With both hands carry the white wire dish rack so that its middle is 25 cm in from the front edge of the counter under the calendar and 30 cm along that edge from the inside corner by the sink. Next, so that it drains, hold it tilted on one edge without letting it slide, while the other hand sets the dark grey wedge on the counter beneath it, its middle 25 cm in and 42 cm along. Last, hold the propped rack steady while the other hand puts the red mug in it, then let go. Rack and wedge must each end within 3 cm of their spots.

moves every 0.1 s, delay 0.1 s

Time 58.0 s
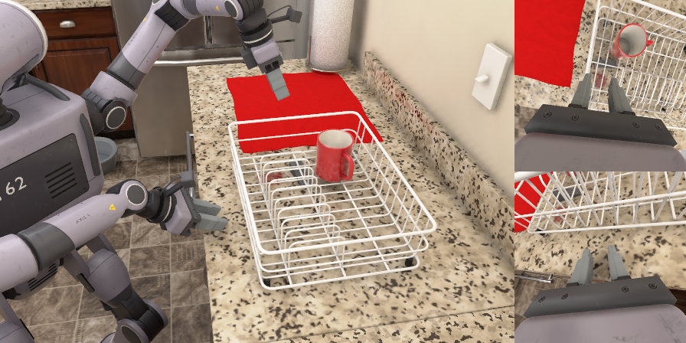C536 R477660430572557539540512409030e392621350 L508614481535593505521497402032e446583535

R471476485 L481496502
R478481488 L491499501
R485487492
R492493496
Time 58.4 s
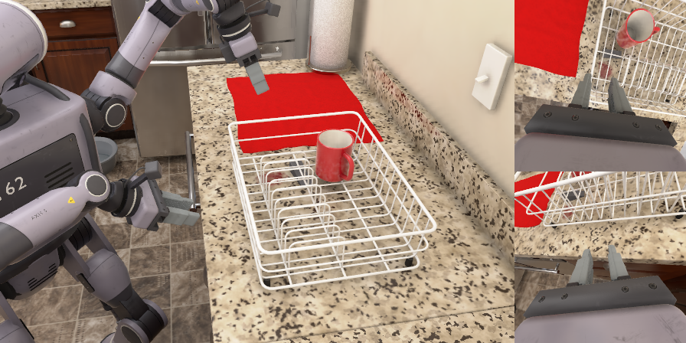C536 R465651424572557539540512409030e384615342 L501612482535594505521497402032e444583537

hold
hold
hold
hold
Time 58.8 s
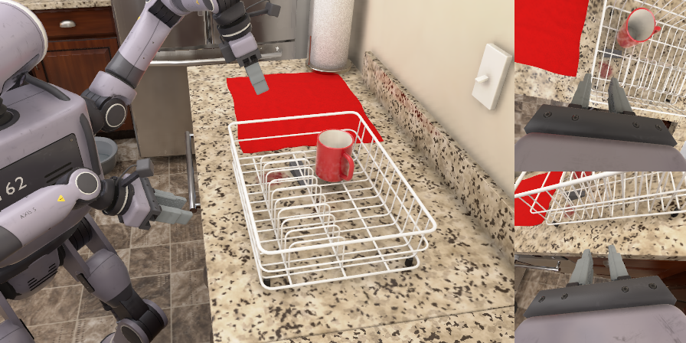C536 R464650424572557539540512409030e384615342 L501612482535594505521498402032e444583537

hold
hold
hold
hold
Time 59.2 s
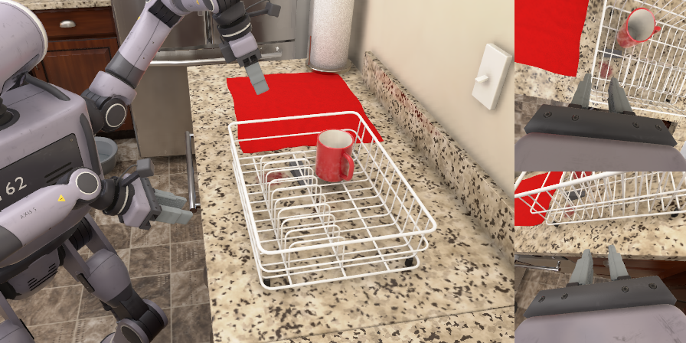C536 R464650424572557539540512409030e384615342 L501612482535594505521498402032e444583537

hold
hold
hold
hold
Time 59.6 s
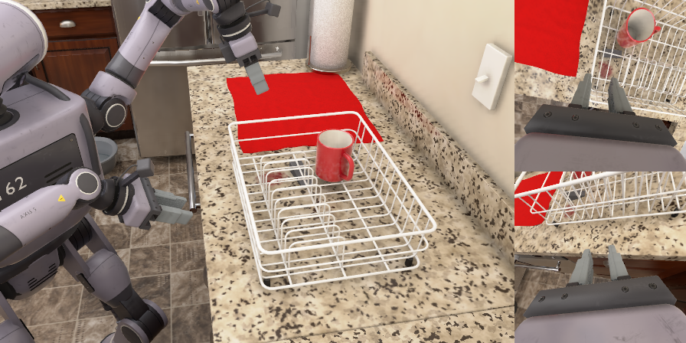C536 R464650424572557539540512409030e384615342 L501612482535594505521498402032e444583537

done
